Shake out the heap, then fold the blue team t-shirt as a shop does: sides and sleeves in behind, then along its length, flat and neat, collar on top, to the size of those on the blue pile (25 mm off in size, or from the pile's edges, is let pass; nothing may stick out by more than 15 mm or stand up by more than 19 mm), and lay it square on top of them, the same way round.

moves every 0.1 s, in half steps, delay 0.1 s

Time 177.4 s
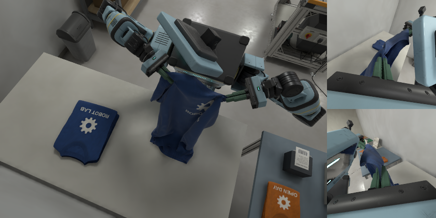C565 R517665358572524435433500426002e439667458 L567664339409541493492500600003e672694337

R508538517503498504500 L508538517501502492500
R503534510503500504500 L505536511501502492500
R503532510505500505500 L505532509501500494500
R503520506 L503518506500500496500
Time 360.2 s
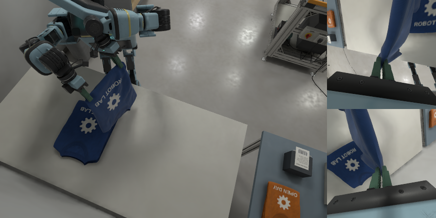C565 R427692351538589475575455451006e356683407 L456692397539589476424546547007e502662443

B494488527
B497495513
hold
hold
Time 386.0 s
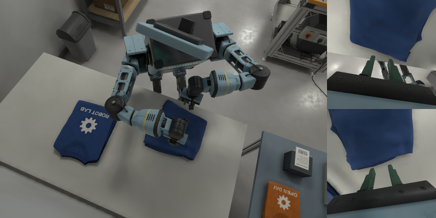C565 R520751319501600499591499458036e450710348 L544751375501600499408501539036e620693384

L478486511500500498500
hold
hold
R500500500
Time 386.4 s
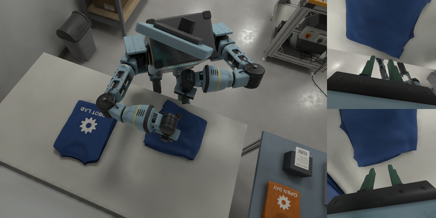C565 R514747321503600498591496459036e442709351 L538747379503600499408504538036e613689383

hold
hold
R498500500 L500502500
hold
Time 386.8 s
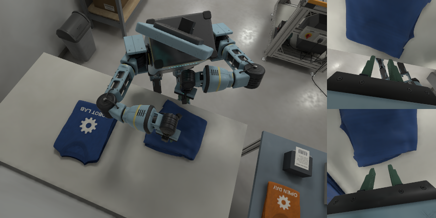C565 R514747322503600499591497459036e442709350 L538747379503600499408503539036e613689383

L498500500
hold
hold
B499499500
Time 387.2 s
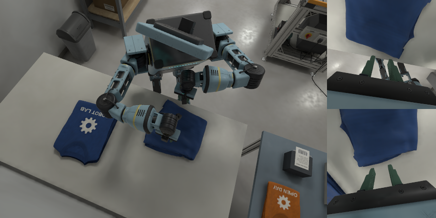C565 R513747322503600499591497459036e442709351 L538747379503600499408503539036e613690383

B495495500
B487488500
R496498501 B479480500
B473474500
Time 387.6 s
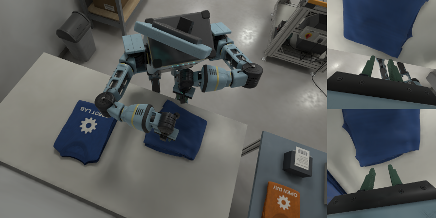C565 R510747324503600499591497459036e440709352 L535747381503600499408503538036e610690385

B469470500
B466467500
B466467501
B469470501
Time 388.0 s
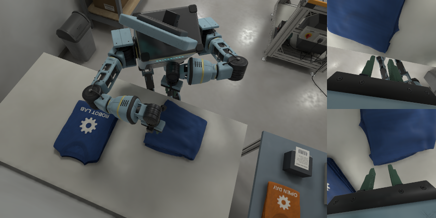C565 R493747334503600499591497459036e424709362 L518747391503600499408503539036e595690395

B473473500
B478479500
B485486500
B493494500
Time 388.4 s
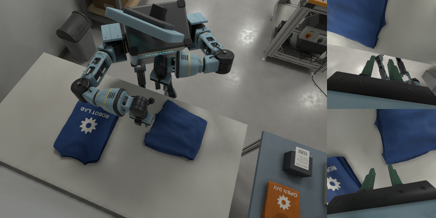C565 R480747343503600499591496459036e410709371 L504747400503600499408504538036e581689404

hold
hold
hold
hold
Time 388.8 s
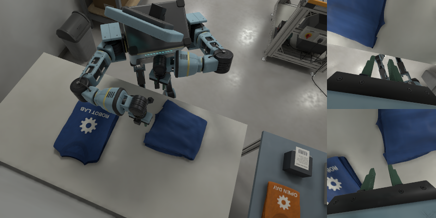C565 R480747343503600499591497459036e408709372 L504747400503600499408503538036e579689405

hold
hold
hold
R503524488500500498497 L513524494
